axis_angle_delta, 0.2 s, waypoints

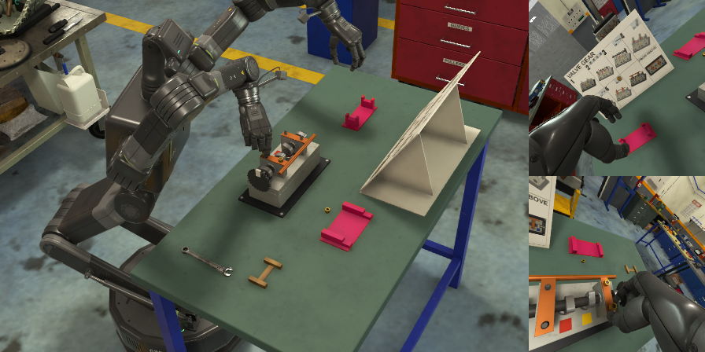R 397 -65 993, -1 0 -100, 50 -86 0, 8, tips 15 31 125, 15 63 125, 6 45 63, -10 43 56, -22 42 51. L 567 284 1063, 0 0 -100, -93 37 0, 46, tips 14 -16 125, 24 -76 125, 6 -77 125, -10 -40 66, -21 -39 59. Camera 797 -1372 2119, -22 71 -67, 97 23 -7

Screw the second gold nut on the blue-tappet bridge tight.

right position: 0.1 -0.1 0.0; rotation: 0.01 0.00 1.00 28.4; gripper: 0.9; thumb: 0.0 0.0 0.0; index: -0.1 0.0 0.0; middle: 0.0 -0.1 0.5; ring: 0.0 -0.3 0.4; little: 0.0 -0.1 0.4
left position: 0.1 -0.1 -0.1; rotation: 0.85 0.52 0.07 0.2; gripper: 4.6; thumb: 0.0 0.0 -0.1; index: 0.0 0.0 0.0; middle: 0.0 0.0 0.0; ring: 0.0 0.0 -0.1; little: 0.0 0.0 0.0
